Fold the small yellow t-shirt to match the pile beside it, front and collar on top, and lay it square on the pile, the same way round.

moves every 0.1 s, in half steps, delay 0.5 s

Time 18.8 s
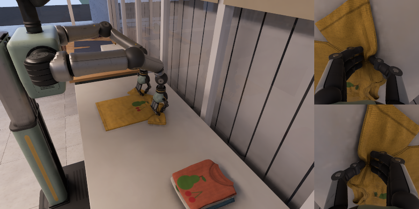C533 R504681510498600498410497456014t500486643i523517645m500517645r477517645e472572454 L475681569498600500590502544014t500515643i523483645m500483645r477483645e413571583

Rt500490502i500506501m500507501r500507501 L497506499t500510502i500493501m500493501r500492501
Rt500490502i500506501m500506501r500506501 Lt500510502m500494501r500493501
Rt500491501r500505501 L497504499t500509502i500496501m500495501
Rt500492501i500504500m500504500r500504501 Lt500509502i500497501r500496501
R498504497t500499500i500500499m500501500r500501500 Lt500502500i500499500m500499500r500499500
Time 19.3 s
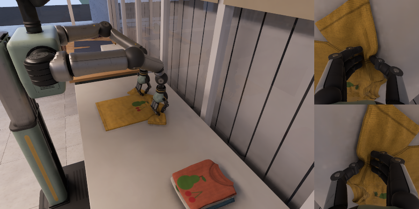C533 R504681510498600498410497456021t500481644i523520646m500520646r477520646e472572454 L475681569498600500590502544021t500519643i523479646m500480646r477480646e413571583

Rt500509498i500495499m500495499r500496499 Lt500492498i500505499m500505499r500504499
Rt500520494i500489498m500489498r500490498 Lt500481494i500510497m500511497r500510498
Rt500530487i500484495m500484495r500484495 Lt500472488i500515495m500516495r500515496
Rt500528486i500484495m500484495r500484495 Lt500472486i500516495m500516495r500516495
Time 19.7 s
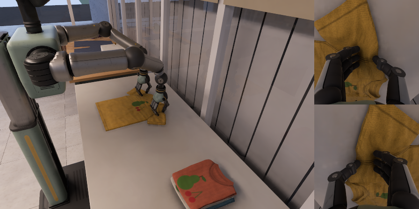C533 R504681510498600498410498456034t500474644i523525647m500525647r477525646e472572454 L475681569498600500590502544033t500525644i523475647m500474647r477474646e413571583

R499502498t500516493i500489497m500489497r500489497 Lt500484493i500511498m500511498r500511498
Rt500503501i500496500m500494499r500496500 L497500499t500496500i500504500m500506499r500505500
R497502499t500496505i500501502m500495500r500502502 L496502498t500502504i500499502m500506500r500500502
R497504499t500492506i500504503m500497501r500504503 L497504499t500506505i500496502m500503500r500497502
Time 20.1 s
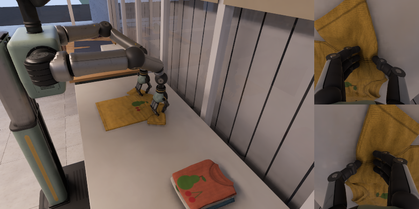C533 R504681510498600498410497456017t500485641i523519645m500519645r477519645e473572454 L475681569498600500590502544017t500515641i523481645m500481645r477480645e413571583

Rt500491506i500504503m500499501r500504503 L497506499t500507505i500496503m500502501r500496502
Rm500500501r500504502 L497506499t500507504m500500501
R499506498t500494504i500503502r500503502 Lt500506503i500497502r500496502
Rt500495503m500501502r500503502 Lt500505502m500499501
